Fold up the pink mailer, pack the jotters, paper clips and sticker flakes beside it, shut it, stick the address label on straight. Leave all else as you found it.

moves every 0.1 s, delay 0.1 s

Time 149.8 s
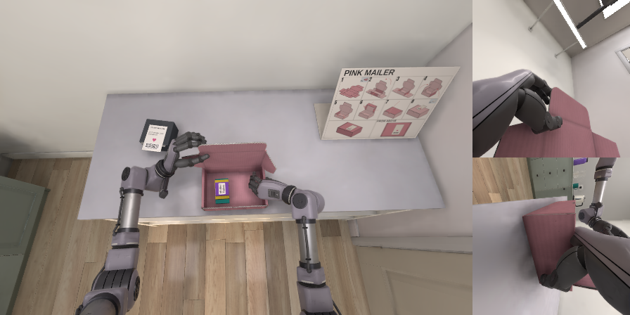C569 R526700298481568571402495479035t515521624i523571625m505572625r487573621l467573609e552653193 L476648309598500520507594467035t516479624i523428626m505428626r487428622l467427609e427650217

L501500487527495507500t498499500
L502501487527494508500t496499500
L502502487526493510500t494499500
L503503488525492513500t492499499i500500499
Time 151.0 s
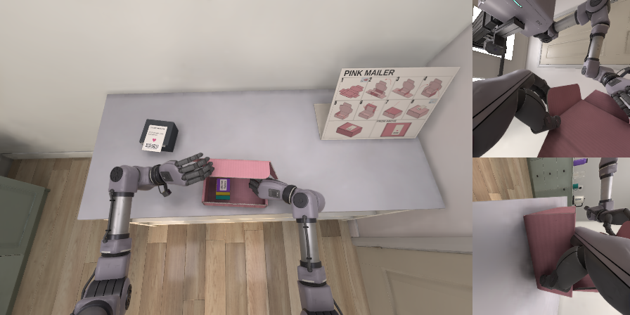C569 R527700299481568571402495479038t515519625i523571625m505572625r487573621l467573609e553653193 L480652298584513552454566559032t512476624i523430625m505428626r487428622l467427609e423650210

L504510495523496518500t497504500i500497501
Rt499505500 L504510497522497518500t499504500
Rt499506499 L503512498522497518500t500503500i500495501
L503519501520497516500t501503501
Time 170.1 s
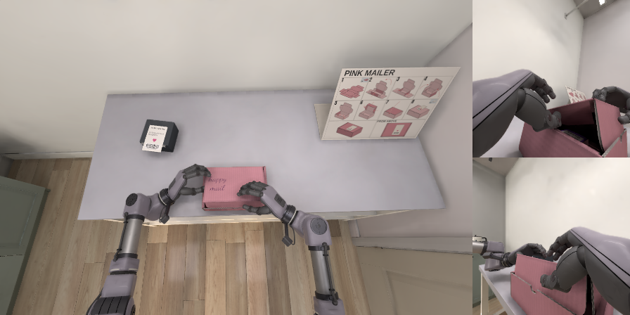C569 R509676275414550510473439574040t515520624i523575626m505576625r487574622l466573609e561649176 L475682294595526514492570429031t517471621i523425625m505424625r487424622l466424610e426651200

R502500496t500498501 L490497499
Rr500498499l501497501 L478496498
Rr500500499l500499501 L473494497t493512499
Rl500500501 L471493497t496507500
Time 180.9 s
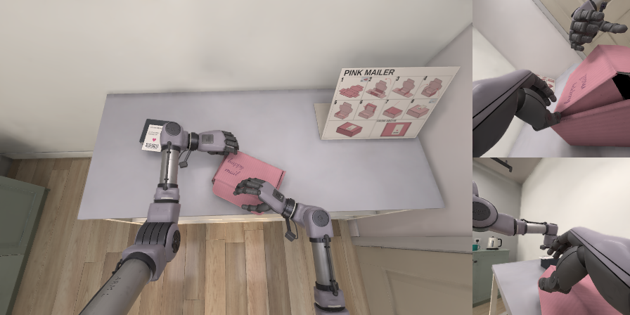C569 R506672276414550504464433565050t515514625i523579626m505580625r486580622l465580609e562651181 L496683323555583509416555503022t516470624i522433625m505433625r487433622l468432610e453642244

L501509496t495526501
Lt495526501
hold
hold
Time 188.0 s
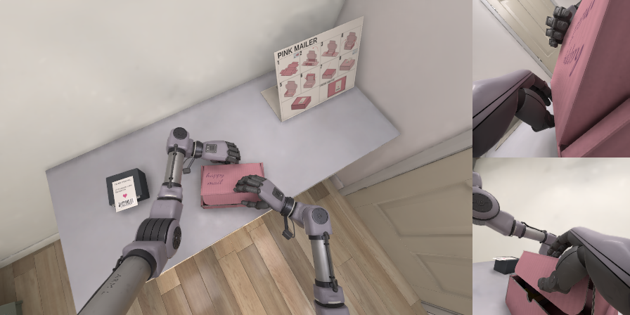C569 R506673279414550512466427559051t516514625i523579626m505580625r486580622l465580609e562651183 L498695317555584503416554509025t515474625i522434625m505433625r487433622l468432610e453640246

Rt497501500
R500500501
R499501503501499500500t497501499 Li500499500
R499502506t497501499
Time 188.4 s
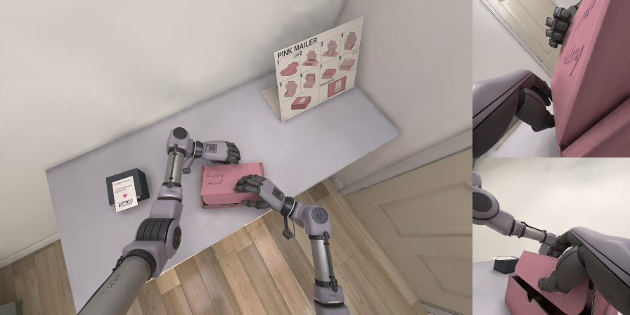C569 R506673280414550512466427559051t516514625i523579626m505580625r486580622l465580609e562651184 L498695317555584503416554509025t515474625i522434625m505433625r487433622l468432610e453640246

R499501507501498500500t497502499 Li500498500
R499501507
hold
Rt497502500 Li500498501
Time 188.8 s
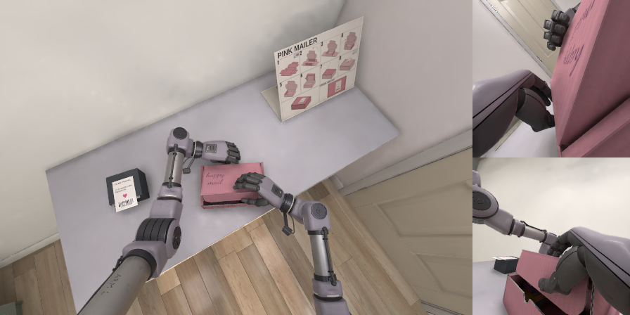C569 R506674282414550510464426558051t515514624i523579626m505580625r486580622l465580609e562652187 L498695317555584503416554509025t515474625i522434625m505433625r487433622l468432610e453640246

R500500501
hold
R500501501501499500500 Li500498500
R500505500
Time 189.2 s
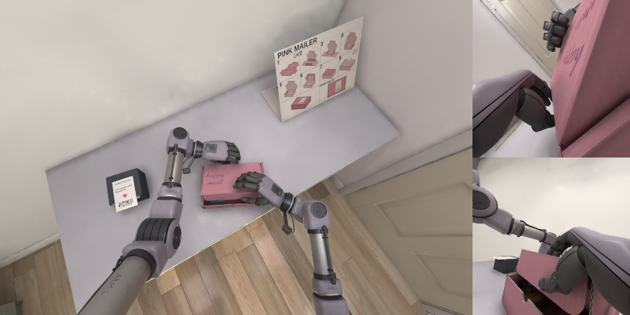C569 R506674282414550510464426558050t515514624i523579626m505580625r486580622l465580609e562652187 L498695317555584503416554509026t515474625i522433626m505433625r487433622l468432610e453640246

R500510499501499500500
R500513499497501500500
R501513500493504501500t497502501
R502511499489507501500
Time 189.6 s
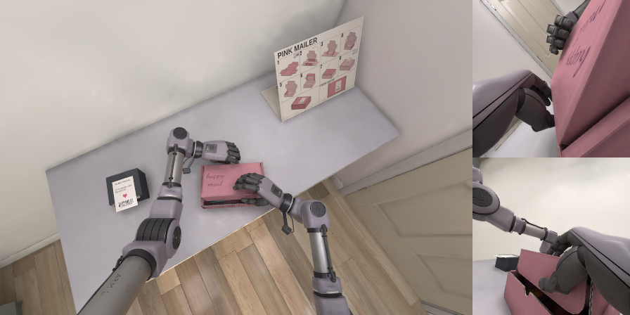C569 R506678282414550509465428559050t515514624i523579626m505580625r486580622l465580609e562652187 L498695317555584503416554509026t515474625i522433625m505433625r487433622l468432610e453640246

R502508498489507501500
R501504499493505501500
Rt498502499
Rt499503499
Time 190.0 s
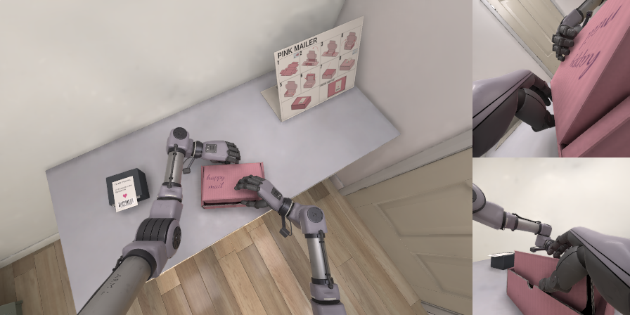C569 R507680281414550510471435571052t513513625i523579626m505580625r486581622l465581609e560651183 L498695317555584503416554509026t515474625i522433625m505433625r487433622l468432610e453640246

Rt500504499r500498500
R500501500499500500500t500502500i500503500m500502500r500501500l500501500 Li500499500
R499499498495503500500t501498500i501506500m500506500r500505499
R498497496492505500500t501493500i501509500m500509500r499510499l498508500
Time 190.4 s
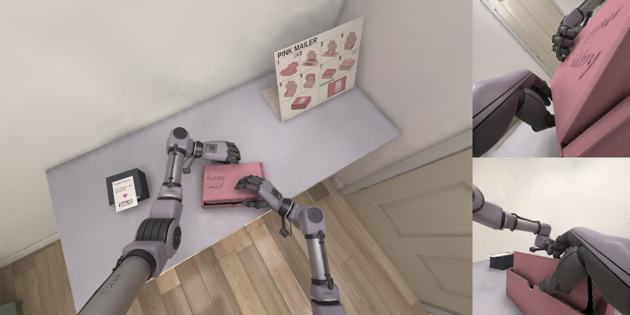C569 R507680281414550510471436571054t513512625i524581626m505581625r486581622l465582609e559651182 L498695317555584503416554509026t515474625i522433625m505433625r487433622l468432610e453640246

R498497495492506501500t501489500i501510500m500510500r499513499l498510498
R499497496493505501500t501486499i501511500m500511500r499511500l498510497
R500498497494503501500t501491500 Li500501500
R500499497495502501500
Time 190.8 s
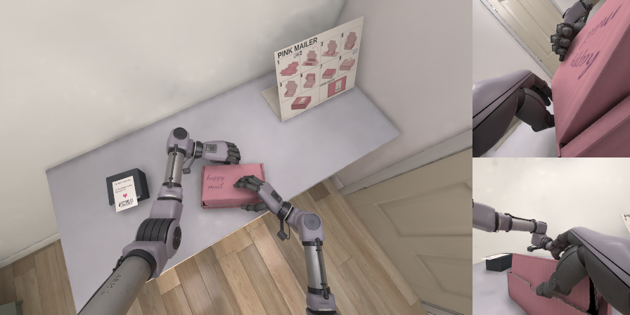C569 R506679279414550511478444580080t515499624i525594626m505594625r485596621l463592608e555649178 L498695317555584503416554509026t515474625i522432625m505433625r487433622l468432610e453640246

R500500497l499503499
R500502497t500501500
R500503496500500499500
R501503496500500498500
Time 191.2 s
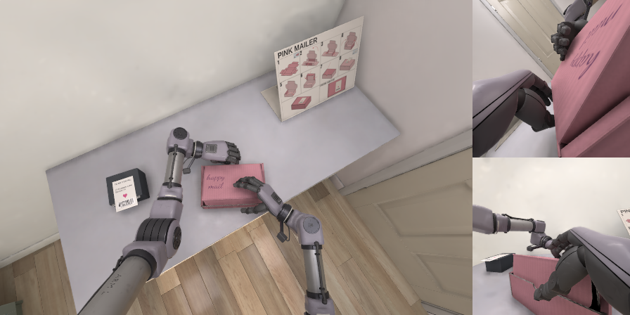C569 R506679278414550510479447582084t515497625i525596626m505596625r485597621l462595607e555649176 L498695317555584503416554509026t515474625i522433625m505433625r487433622l468432610e453640246

R501504495501500497500
R502506495501499497500
R502508496502498497500l500498501
R502509496503498497500 L500500501
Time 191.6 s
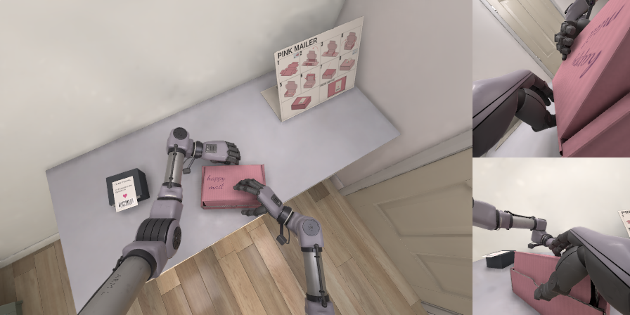C569 R507681276416553511476446581084t515497624i525596626m505596625r485597621l461597606e555649175 L498695317555584503416554509026t515474625i522433625m505433625r487433622l468432610e453640246

R501509497502498498500 L500496506
R501509497501498498500l501497501 L499488510
R501509498501499497500 L498474508
R501508498501499497500 L496461503
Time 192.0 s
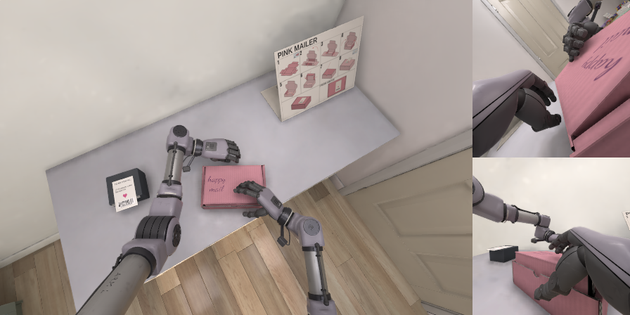C569 R507685275418556510472444578084t515497624i525596626m505596625r485597621l462595606e556649176 L497691320555584503416554509026t515474625i522433625m505433625r487433622l468432610e453639247

R501509498501499498500 L496454499
R501509499501499498500l500499501 L494450499500499499500
R500508500 L486455497502494495500
R500505500l501498501 L475468491505487490500
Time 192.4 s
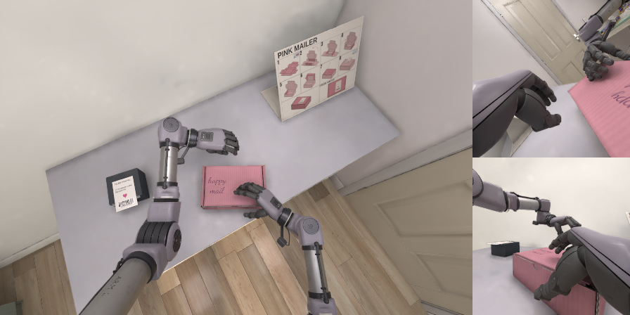C569 R508689275420559510469444576084t515497624i525596626m505596625r485597621l462596606e557649176 L495672320555583505417555508026t515474625i522433625m505433625r487433622l468432610e451643242

R499503499500500500500l501497501 L464484485508478484500
R499501499 L458497482510471479500
R500495499l501496502 L452504479510467478500
R500487498l501495502 L451506479508465480500
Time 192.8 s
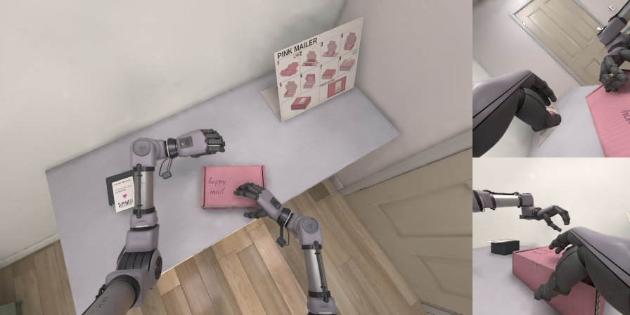C569 R508689275420559511468443576084t515497624i525596626m505596625r485597621l462595607e557649177 L481665315566567534432573490026t515474625i522433625m505433625r487433622l468432610e431651215

R500477499l500498501 L450505481503464483500
R500468500l500502499 L450505482498463485500
R499459500501499500500l499504499 L456504484497467487500
R499457503504497499500 L466503488497474490500
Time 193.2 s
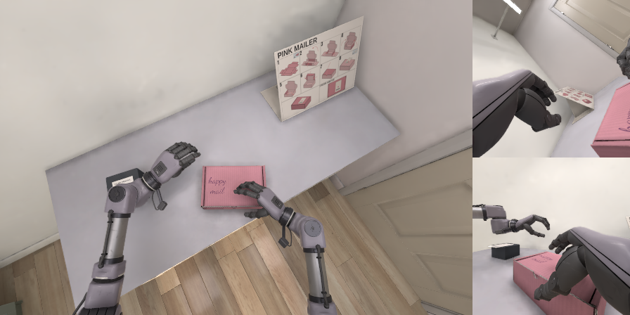C569 R508679274420559510468443576084t515497624i525596626m505596625r485597621l462592608e554648173 L461666309554552566461585465026t515474625i522433625m505433625r487433622l468432610e416647189

R498469515511492499500 L480503494498485495500
R496485527518487498500
R497495533522485497500 L500501502500499500500
R497497533523484497500 L500500501
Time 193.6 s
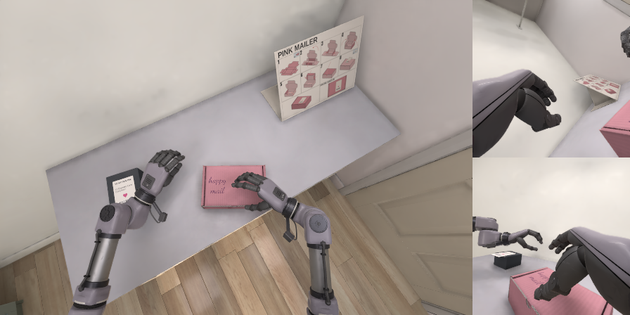C569 R507668281420559510457432560084t515497624i525596626m505596625r485597621l462595607e558652186 L453666307545550574474587457026t515474625i522433625m505433625r487433622l468432610e412645184

R496498531522484497500
R496498532522484498500
R497498530521486498500
R498498526518488498500
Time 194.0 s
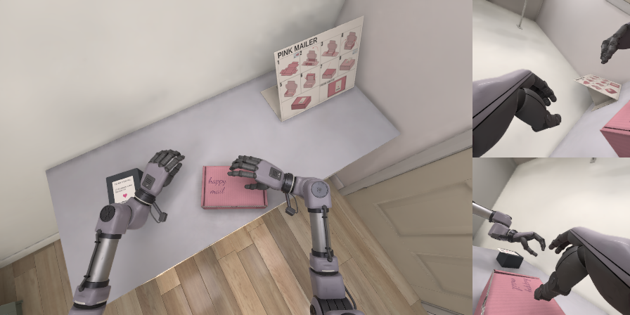C569 R505667295420559511445420524084t515497624i525596626m505596625r485597621l462595607e562653208 L453666307545550574474587457026t515474625i522433625m505433625r487433622l468432610e412645184

R498499515511492498500
R499499506
hold
hold
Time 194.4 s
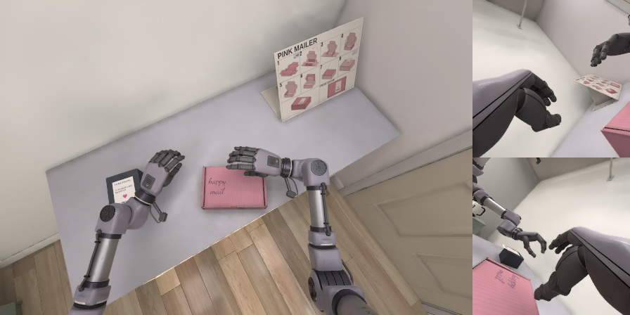C569 R504666300420559512442419508084t515497624i525596626m505596625r485597621l462595607e561653216 L453666307545550574474587457026t515474625i522433625m505433625r487433622l468432610e412645184

R500500500 B499500501
B496501509
B489503524
B481505540
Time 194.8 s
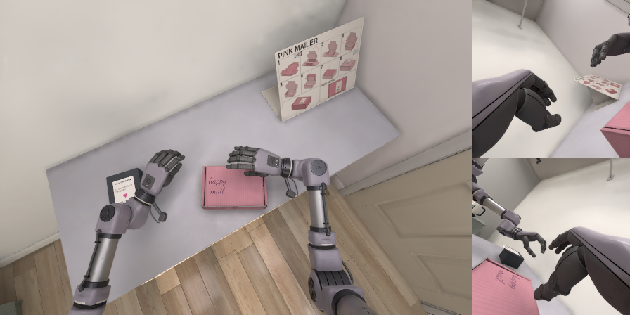C569 R505666300420559512442419508084t515497624i525596626m505596625r485597621l462595607e561653215 L453666307545550574474587457026t515474625i522433625m505433625r487433622l468432610e412645184

B474506555
B469507565
B466507572
B466507571
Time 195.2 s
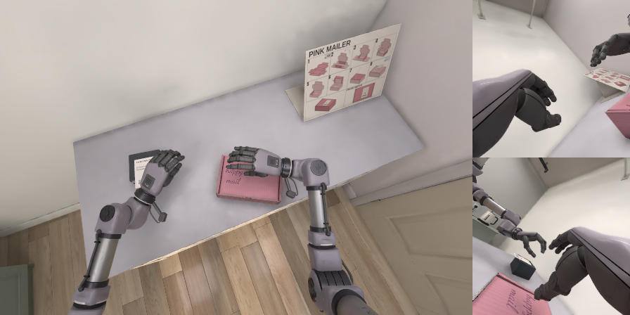C569 R504666300420559512442419508084t515497624i525596626m505596625r485597621l462595607e560653215 L453666307545550574474587457026t515474625i522433625m505433625r487433622l468432610e412645180

B468507567
B473506558
B479505545
B487503529
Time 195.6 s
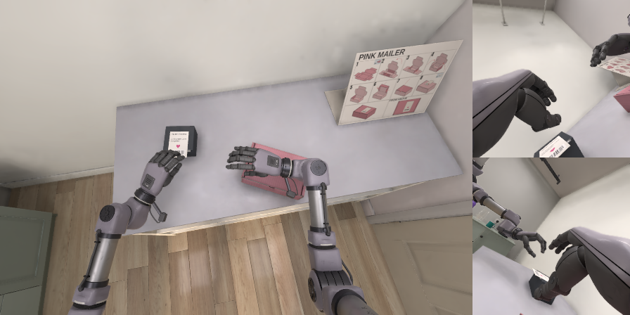C569 R504667300420559512442419509084t515497624i525596626m505596625r485597621l462595607e561653216 L453666307545550574474586457026t515474625i522433625m505433625r487433622l468432610e412645182

hold
hold
hold
hold
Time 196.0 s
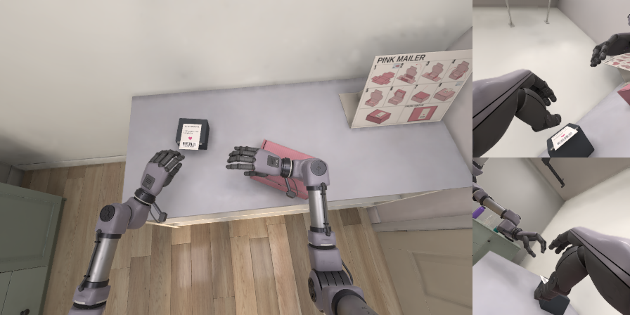C569 R505666300420559512442419509084t515497624i525596626m505596625r485597621l462595607e561653215 L453666307545550574474587457026t515474625i522433625m505433625r487433622l468432610e412645184

hold
hold
hold
Rt500502500i500499500m500498500r500497500l502490503 L500513508501500499500l500499500
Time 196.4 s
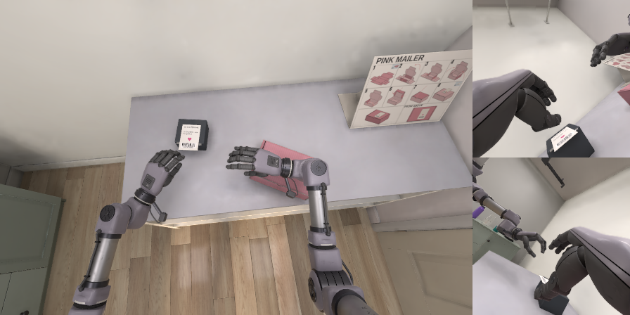C569 R504666300420559512442419509084t515497624i525596626m505596625r485597621l462595607e561653215 L453666307545550574474587457026t515474625i522433625m505433625r487433622l468432610e412645184

Rt500505500i500496500m500495500r501493500l503487503 L500526517503500498500
Rt500508500i499492500m500491500r501490500l503486502 L501532523504500498500
Rt500510500i499490500m500490500r501490500l502489500 L501533524504500498500
Rt500511500i499490500m500489500r501490500l502490500 L501532522504500498500
